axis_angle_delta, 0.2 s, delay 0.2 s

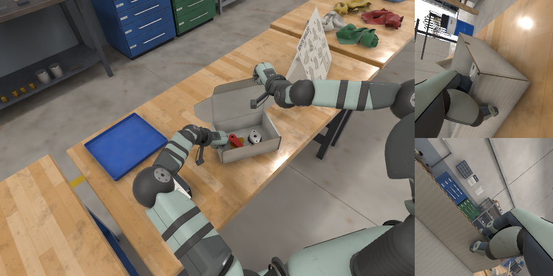R 675 -45 286, 65 -2 -76, 76 0 65, 0, tips 13 32 105, 18 44 106, 3 44 106, -11 45 103. L 608 117 47, 33 -6 -94, -1 100 -7, 3, tips 12 -29 104, 18 -44 106, 4 -46 105, -11 -47 101. Base. Camera 25 268 814, 64 -12 -76, -26 -96 -7

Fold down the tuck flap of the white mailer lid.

right position: -1.5 0.0 -1.5; rotation: -0.03 -1.00 0.01 10.4; gripper: 0.0; thumb: 0.5 3.5 -2.0; index: -0.2 -2.0 -1.1; middle: 0.1 -1.0 -0.6; ring: 0.1 -0.9 -0.3
left position: 0.0 0.0 -0.2; rotation: -0.13 0.93 0.33 0.2; gripper: 0.0; thumb: 0.7 -3.4 -1.8; index: -0.2 2.2 -1.1; middle: 0.0 0.8 -0.5; ring: 0.1 0.3 -0.1
base: 0.0 0.0 0.0
